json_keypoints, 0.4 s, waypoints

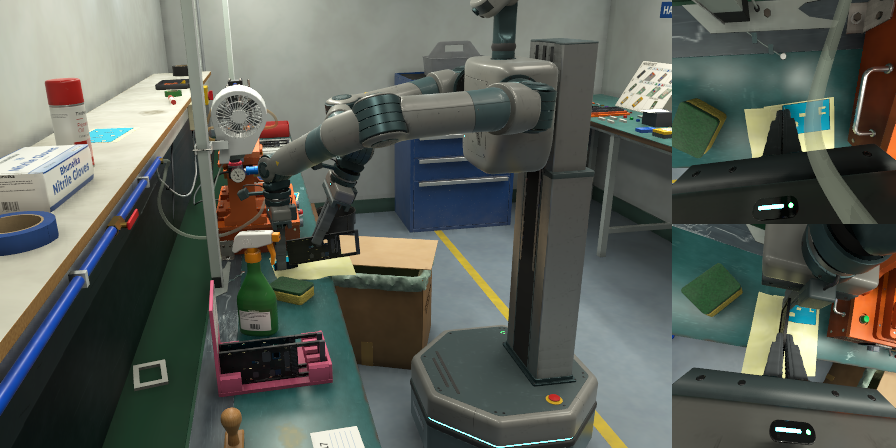R 600 193 85, 40 -12 -91, 5 -99 16, 5. L 696 187 16, 1 1 -100, 11 -99 -1, 0. Base. Camera 709 1640 632, -10 -94 -33, -99 12 -3
{"right": {"points": [552.6, 207.6, 193.7, 599.7, 205.4, 82.7, 601.0, 180.6, 86.6]}, "left": {"points": [694.7, 184.9, 135.9, 696.9, 176.6, 15.8, 694.7, 196.7, 16.1]}, "base": [0.0, 0.0, 0.000]}

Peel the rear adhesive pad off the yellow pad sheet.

{"right": {"points": [552.6, 207.5, 193.7, 599.9, 202.8, 83.0, 600.9, 183.1, 86.1]}, "left": {"points": [695.7, 185.3, 138.0, 696.5, 175.4, 18.0, 694.3, 195.3, 18.0]}, "base": [-0.1, 0.0, 0.000]}
